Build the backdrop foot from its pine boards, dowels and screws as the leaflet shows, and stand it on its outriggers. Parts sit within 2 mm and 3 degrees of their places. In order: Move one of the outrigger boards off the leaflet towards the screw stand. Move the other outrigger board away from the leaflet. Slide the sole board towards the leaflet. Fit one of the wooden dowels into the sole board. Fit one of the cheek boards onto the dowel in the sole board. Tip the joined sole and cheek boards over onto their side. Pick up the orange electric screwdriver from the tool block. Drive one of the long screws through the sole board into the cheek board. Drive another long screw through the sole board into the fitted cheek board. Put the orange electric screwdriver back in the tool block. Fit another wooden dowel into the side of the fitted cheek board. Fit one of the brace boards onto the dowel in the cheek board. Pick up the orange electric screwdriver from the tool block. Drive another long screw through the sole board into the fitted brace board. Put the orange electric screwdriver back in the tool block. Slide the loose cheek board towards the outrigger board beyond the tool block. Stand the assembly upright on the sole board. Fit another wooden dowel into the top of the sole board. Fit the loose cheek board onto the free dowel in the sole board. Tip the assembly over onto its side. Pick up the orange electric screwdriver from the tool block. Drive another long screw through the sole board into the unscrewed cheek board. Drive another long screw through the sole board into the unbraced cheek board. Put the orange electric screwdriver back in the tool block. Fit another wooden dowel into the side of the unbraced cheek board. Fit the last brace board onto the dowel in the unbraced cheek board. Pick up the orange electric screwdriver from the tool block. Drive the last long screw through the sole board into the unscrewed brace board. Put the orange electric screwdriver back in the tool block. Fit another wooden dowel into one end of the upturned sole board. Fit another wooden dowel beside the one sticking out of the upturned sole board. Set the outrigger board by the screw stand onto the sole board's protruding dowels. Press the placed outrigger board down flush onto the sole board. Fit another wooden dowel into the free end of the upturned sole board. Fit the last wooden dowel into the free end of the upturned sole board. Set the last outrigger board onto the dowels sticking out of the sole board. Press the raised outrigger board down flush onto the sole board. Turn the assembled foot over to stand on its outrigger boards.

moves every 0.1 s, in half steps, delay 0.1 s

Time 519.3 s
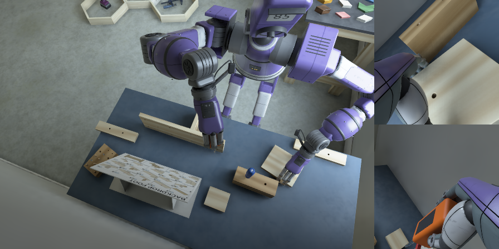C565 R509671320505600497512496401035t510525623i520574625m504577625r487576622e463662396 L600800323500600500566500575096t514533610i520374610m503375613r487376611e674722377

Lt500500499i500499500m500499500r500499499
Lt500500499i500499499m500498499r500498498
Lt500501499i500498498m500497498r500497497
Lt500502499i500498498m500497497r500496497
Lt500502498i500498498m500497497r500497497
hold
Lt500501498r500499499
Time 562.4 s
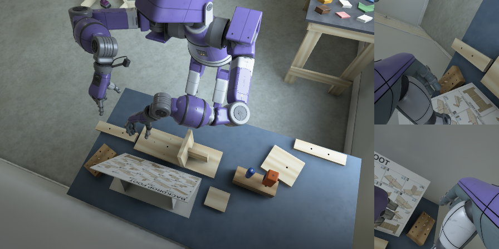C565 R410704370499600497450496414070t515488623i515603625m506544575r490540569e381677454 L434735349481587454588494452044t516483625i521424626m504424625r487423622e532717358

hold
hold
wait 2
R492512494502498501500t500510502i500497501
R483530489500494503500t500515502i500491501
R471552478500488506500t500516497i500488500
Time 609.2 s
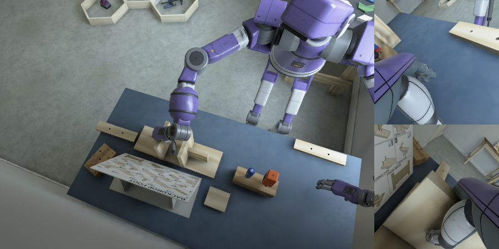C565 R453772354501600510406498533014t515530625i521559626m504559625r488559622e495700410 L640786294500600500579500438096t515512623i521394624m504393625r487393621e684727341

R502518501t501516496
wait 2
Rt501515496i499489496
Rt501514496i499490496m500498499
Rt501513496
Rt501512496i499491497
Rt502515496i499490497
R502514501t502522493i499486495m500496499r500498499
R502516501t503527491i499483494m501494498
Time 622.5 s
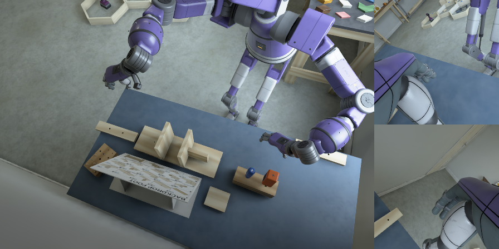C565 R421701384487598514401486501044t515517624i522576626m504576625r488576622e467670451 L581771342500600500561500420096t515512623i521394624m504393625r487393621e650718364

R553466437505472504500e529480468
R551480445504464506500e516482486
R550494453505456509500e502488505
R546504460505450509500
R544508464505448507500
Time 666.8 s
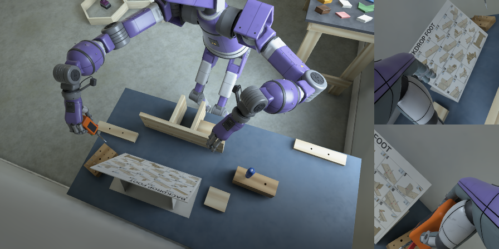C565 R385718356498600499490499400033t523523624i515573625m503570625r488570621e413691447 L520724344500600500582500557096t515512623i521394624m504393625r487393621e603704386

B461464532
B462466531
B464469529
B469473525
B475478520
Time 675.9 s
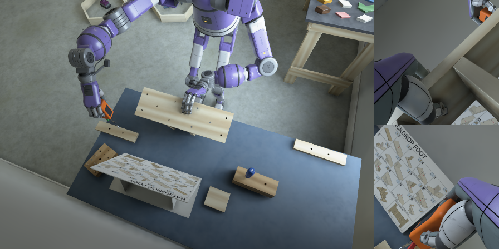C565 R398718371499600498505499400033t523523624i515573625m503570625r488570621e411691465 L481752383464531412528594522012t517468624i520440625m503443624r488447621e580752441

L517516541459500517500r500501499e489518519
L511512533468500512500e487512512
L507504522478500507500e490508505
L505500512t502451469m502513493r501507497e494504500
hold
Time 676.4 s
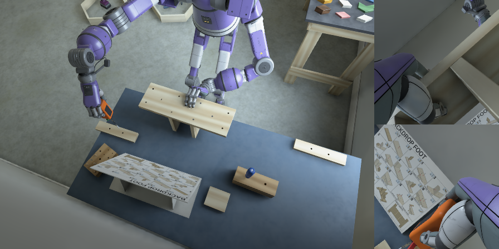C565 R398719371499600498505499400033t523523624i515573625m503570625r488570621e411691465 L484755391462501408516598494012t516468624i522440625m503442625r487444622e578756446

hold
hold
L500494500497500500500
hold
hold
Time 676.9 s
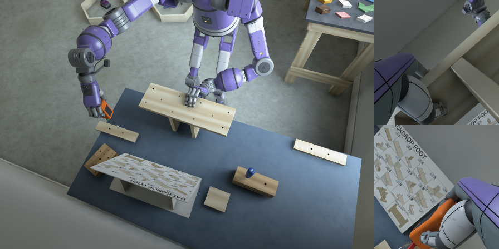C565 R398718371499600498505498400033t523523624i515573625m503570625r488570621e411691465 L484755391462500408516598494012t516468624i522440625m503442625r487445621e578756445

L502500501
L502504501496500502500
L502510501
L500510503
L500508503499500502500
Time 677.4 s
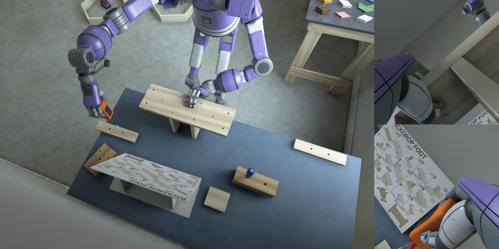C565 R398718371499600498505499400033t523523624i515573625m503570625r488570621e411691465 L484757391462499408516598492012t516468624i522440625m503442625r487445622e577757446

L500502503
L500498500
hold
L502496501
L502496501
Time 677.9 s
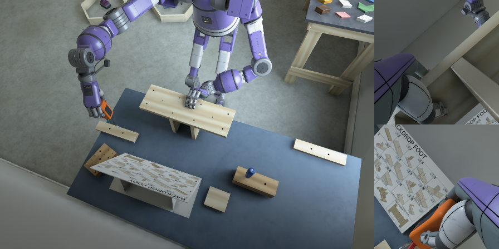C565 R398718371499600498505498400033t523523624i515573625m503570625r488570621e411691465 L484758391462499408515599492012t516468624i522440625m503442625r487445622e576757446

hold
hold
R508484509
R516468519
R526448531500502500500
R536430541500504500500
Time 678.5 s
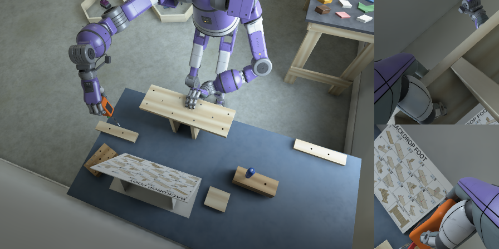C565 R400714374499600498505499400033t523523624i515573625m503570625r488570621e410691467 L484758391462499408515599492012t516468624i522440625m503442625r487445622e576757446

R542420547500504500500
R545416549500504500500
R543416548
R543416548501502498500e494458516
R543418548501504498500
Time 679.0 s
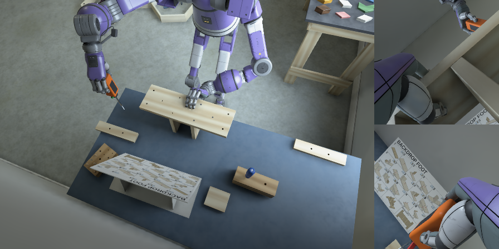C565 R413690387498600498501498400033t523523624i515573625m503570625r488570621e404683474 L484758391462499408515599492012t516468624i522440625m503442625r487445622e576757446

R545418549500504500500
R545418549500504500500
R543420548
R550428546500504500500
R560442547500504500500
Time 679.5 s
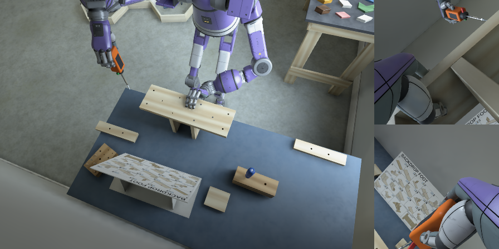C565 R425669400498600498497498400033t523523624i515573625m503570625r488570621e405672476 L484758391462499408515599492012t516468624i522440625m503442625r487445622e576757446

R576464544500506500500e510472504
R585482542500508500500e508468509 Lt502451469m502514493r501508496
R592492543500508500500e509464511
R594496541500508500500e515458510
R595500540501508498500e521452510
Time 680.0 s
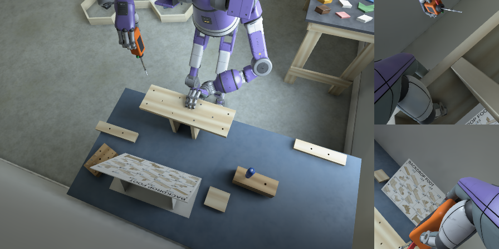C565 R449665412497600497490497401033t523523624i515573625m503570625r488570621e408662478 L484758391462499408515599492012t516468624i522440625m505442625r487445621e576757446

R591504536501508498500e526460501 Lm500513494
R574520519500508500500e525480487
R558542497500508500500
R544564477500506500500
R534580463500506500500
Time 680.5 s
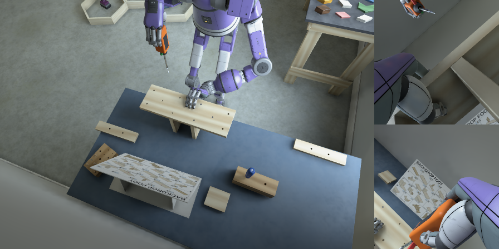C565 R468674414497600498483497402033t523523624i515573625m503570625r488570621e414659474 L484758391462499408515599492012t516468624i522440625m505442625r487445621e576757446

R528584458
R526580461500504500500
R522576469498504499500
R517568478498504499500e504528483
R508550488
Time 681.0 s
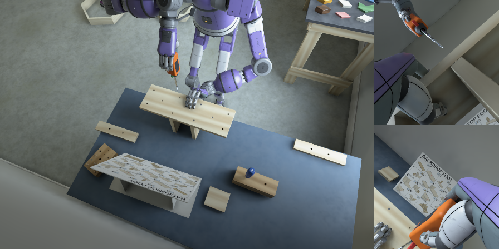C565 R474696404497600498478497402033t523523624i515573625m503570625r488570621e417669466 L484758391462499408515599493012t516468624i522440625m505442625r487445621e576757446

R503534497
R500520503
R500508503
hold
hold
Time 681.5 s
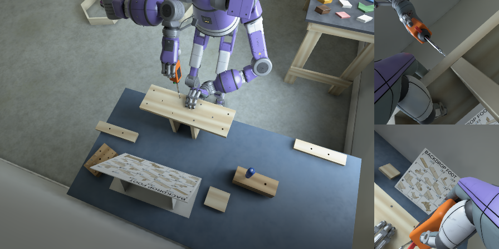C565 R474702403497600498478497402033t523523624i515573625m503570625r488570621e416672465 L484758391462499408515599492012t516468624i522440625m505442625r487445621e576757446

hold
R499498502
R499502502
R500506503
R500506503
R502506501
R500506500
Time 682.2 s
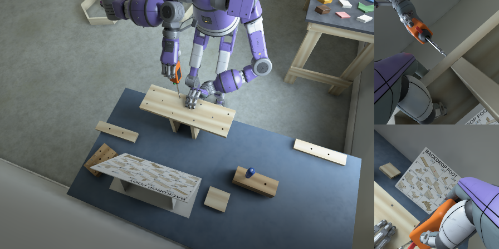C565 R474704403497600498478497402033t523523624i515573625m503570625r488570621e416673465 L484758391462499408515599492012t516468624i522440625m505442625r487445621e576757446

R500504500
R499502502
R500500503
hold
hold
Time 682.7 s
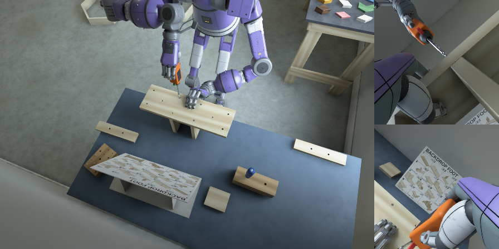C565 R474705403497600498478497402033t523523624i515573625m503570625r488570621e416673465 L484758391462499408515599492012t516468624i522440625m505442625r487445621e576757446

R500502503
R500506503
R500512500
R500516500
R500518503
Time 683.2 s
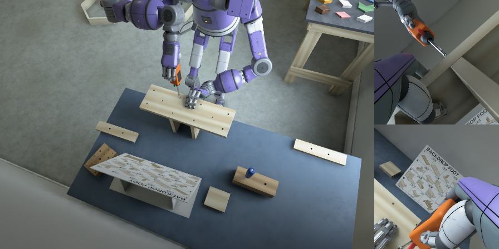C565 R474708403497600498478497402033t523523624i515573625m503570625r488570621e415675465 L484758391462499408515599492012t516468624i522440625m505442625r487445621e576757446

R500518503
R500516500501500498500
R500522500
R499524502
R497524503
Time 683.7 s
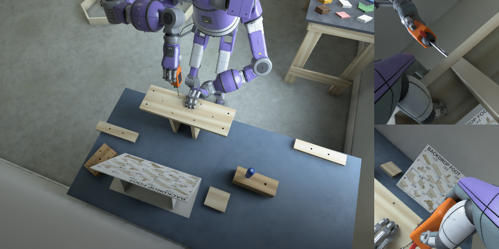C565 R474710403498600497478496402033t523524624i515573625m503570625r488570621e415677465 L484758391462499408515599492012t516468624i522440625m505442625r487445621e576757446

R496526502504500501500
hold
R499526502
R499526502
hold
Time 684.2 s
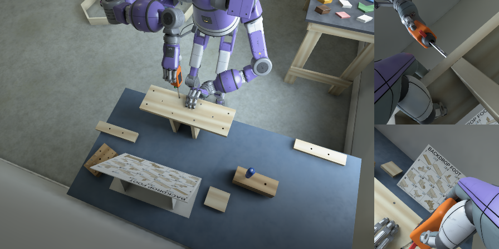C565 R474710403498600497479497402033t523524624i515573625m503570625r488570621e415677465 L484758391462499408515599492012t516468624i522440625m505442625r487445621e576757446

R497528503
hold
hold
R496528502
hold
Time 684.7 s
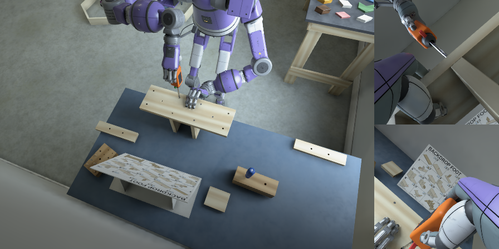C565 R474711403498600497479497402033t523524624i515573625m503570625r488570621e415677465 L484758391462499408515599492012t516468624i522440625m505442625r487445621e576757446

Lm500514493r502509496
R499524502
R499518502
R497512503e498500499
R497508503e497498503
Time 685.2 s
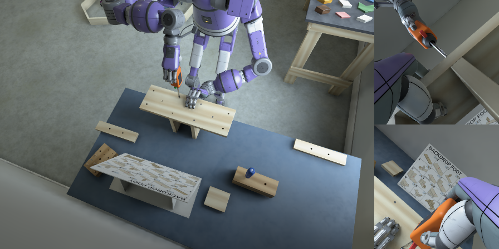C565 R474711403498600498479497402033t522523624i515573625m503571625r488570621e415677465 L484758391462499408515599492012t516468624i522440625m504442625r489445621e576757446

R499504502e503494500
hold
hold
R499504502
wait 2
R500504503
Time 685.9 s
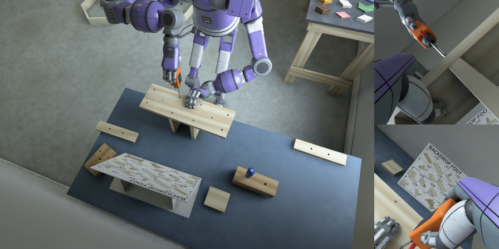C565 R474711403498600498479498402033t522524624i515573625m503571625r488570621e415676465 L484758391462499408515599492012t516468624i522440625m504443625r489445621e576757446

R502504504
R503504505499502502500
hold
R502504504 L501498498497502500500
L501500498497504500500
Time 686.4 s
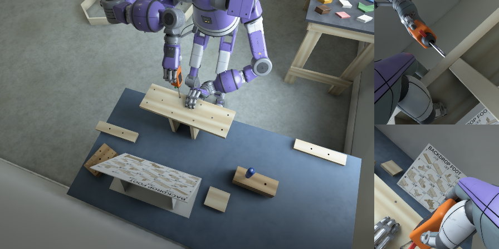C565 R474711403497600497479497402033t522524624i515573625m503571625r488570621e415676465 L484758391461498408515599492012t516468624i522440625m504442625r489445621e576757446

L501498498500504500500
hold
L500500500
hold
hold
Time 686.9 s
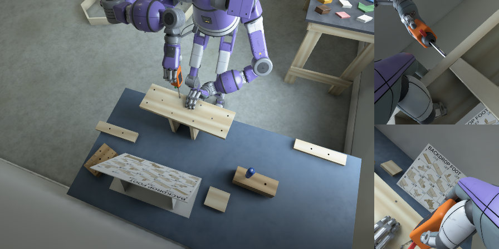C565 R474711403497600497479496402033t522524624i515573625m503571625r488570621e415676465 L484758390459498409515599492012t516468624i522440625m504442625r489445621e577757445

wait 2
L502498501
R499506502
R497506503
R496506505 L504496501
hold
R497508503
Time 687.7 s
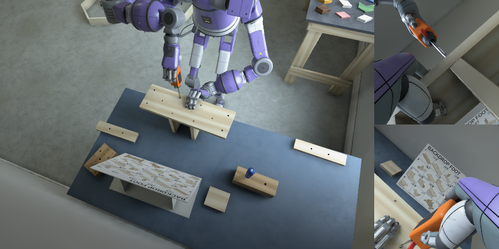C565 R474711404497600497479496402033t522524624i515573625m503571625r488570621e414676465 L485758390459499409515599492012t516468624i522440625m504442625r489445621e577756445

L503496500
hold
hold
hold
hold
